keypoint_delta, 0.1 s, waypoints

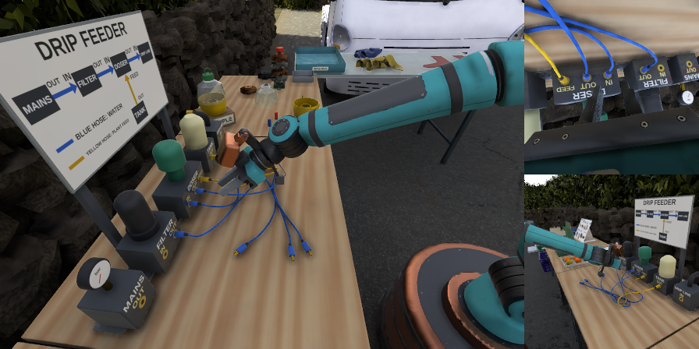R -122 430 468, -80 58 -16, 20 0 -98, 30. Camera 1308, -2 64 77, 100 4 0

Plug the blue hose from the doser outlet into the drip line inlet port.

R536500467504500450528500458
